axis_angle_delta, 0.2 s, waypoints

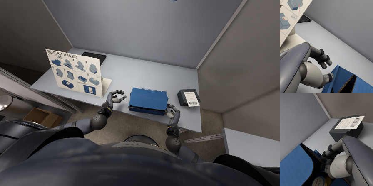R 379 -119 108, 77 55 -34, 58 -81 0, 0, tips 14 38 124, 23 56 126, 6 50 121, -10 43 56, -22 42 51. L 398 167 142, 62 -63 -46, -72 -69 -2, 17, tips 14 -32 125, 24 -64 126, 6 -63 125, -10 -40 61, -22 -39 55. Base. Camera 117 12 669, 51 8 -86, 16 -99 0

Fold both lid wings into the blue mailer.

right position: 0.0 0.0 -0.1; rotation: -0.31 0.28 0.91 0.3; thumb: 0.3 1.6 -0.6; index: -0.3 -1.5 -0.6; middle: 0.0 0.0 0.0; ring: 0.0 0.0 0.0; little: 0.0 0.0 0.0
left position: 3.1 -0.1 1.9; rotation: 0.56 0.46 -0.68 9.5; gripper: 1.7; thumb: 0.0 0.1 0.0; index: 0.0 0.0 0.0; middle: 0.0 -0.1 -0.1; ring: 0.0 0.0 0.2; little: 0.0 0.0 0.4
base: 0.0 0.0 0.0
